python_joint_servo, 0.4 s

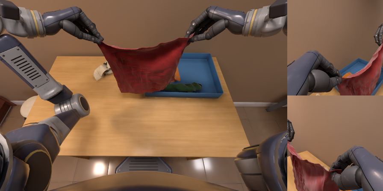R joints 79 99 -79 108 138 -39 -3, 456 -148 1262, 1 64 -77, 85 40 34, 0, tips 14 47 121, 22 55 125, 4 54 125, -13 49 121, -27 51 109. L joints 14 50 11 109 64 -115 11, 456 145 1262, 2 -64 -77, -85 39 -35, 0, tips 17 -44 124, 22 -52 126, 5 -44 125, -13 -47 122, -28 -49 110. Torso joints 677. Base. Head 0 60. Camera 100 -1 1521, 50 0 -87, 0 -100 0
right.servo_j([1.380, 1.734, -1.377, 1.893, 2.416, -0.687, -0.059])
right.gripper.move(0.000)
right.move_thumb(0.014, 0.047, 0.121)
right.move_index(0.022, 0.055, 0.125)
right.move_middle(0.004, 0.054, 0.125)
right.move_ring(-0.013, 0.049, 0.121)
right.move_little(-0.027, 0.051, 0.109)
left.servo_j([0.250, 0.877, 0.195, 1.903, 1.126, -2.000, 0.192])
left.gripper.move(0.000)
left.move_thumb(0.017, -0.044, 0.124)
left.move_index(0.022, -0.052, 0.126)
left.move_middle(0.005, -0.044, 0.125)
left.move_ring(-0.013, -0.047, 0.122)
left.move_little(-0.028, -0.049, 0.110)
torso.move(0.677)
base.move(0.000, 0.000, 0.000)
head.move(0.000, 1.045)

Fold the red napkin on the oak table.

right.servo_j([1.384, 1.735, -1.374, 1.900, 2.416, -0.685, -0.057])
right.move_thumb(0.018, 0.065, 0.112)
right.move_index(0.020, 0.040, 0.119)
right.move_middle(0.004, 0.048, 0.122)
left.servo_j([0.250, 0.877, 0.197, 1.909, 1.129, -2.004, 0.196])
left.move_thumb(0.019, -0.072, 0.110)
left.move_index(0.020, -0.033, 0.118)
left.move_middle(0.005, -0.039, 0.121)
left.move_ring(-0.013, -0.048, 0.122)
left.move_little(-0.028, -0.050, 0.110)
base.move(-0.009, -0.005, 0.051)
